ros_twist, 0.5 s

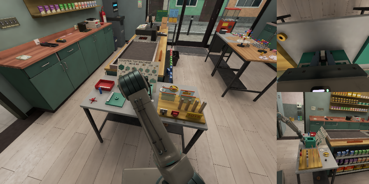R 654 117 13, 33 -9 -94, 25 97 0, 24. Base. Head -1 41. Camera 8 148 734, 75 -2 -66, -3 -100 0

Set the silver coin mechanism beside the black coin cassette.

twist: {linear: {x: -0.039, y: -0.019, z: 0.070}, angular: {x: 0.00, y: 0.04, z: 0.00}}
gripper: {position: 0.024}
cmd_vel: {linear: {x: 0.000, y: 0.000}, angular: {z: 0.000}}
head: {pan: 0.00, tilt: 0.00}
